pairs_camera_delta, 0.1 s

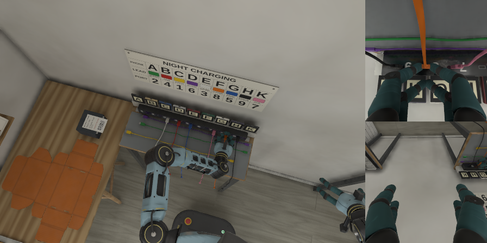R 557 245 970, 16 -24 96, -96 -26 9, 112, tips 19 -66 131, 19 66 131, -19 66 131, -19 -66 131. L 217 74 1370, 26 -63 73, -96 -28 10, 9, tips 18 12 130, 19 -13 130, -19 -5 129, -19 5 129. Base. Camera 2227, 0 -33 -94

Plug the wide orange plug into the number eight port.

R: position x=+0 y=+0 z=+0 thumb thumb_x=+0 thumb_y=+0 thumb_z=+0 index index_x=+0 index_y=+0 index_z=+0 middle middle_x=+0 middle_y=+0 middle_z=+0 ring ring_x=+0 ring_y=+0 ring_z=+0 | L: position x=+1 y=-5 z=+2 rotation rx=+0.2 ry=+0.0 rz=-0.1 grip=-9 thumb thumb_x=+0 thumb_y=-23 thumb_z=-12 index index_x=+3 index_y=+35 index_z=-23 middle middle_x=+0 middle_y=+31 middle_z=-22 ring ring_x=+0 ring_y=-31 ring_z=-22 | base forward=+0 left=+0 turn_left=+0.0
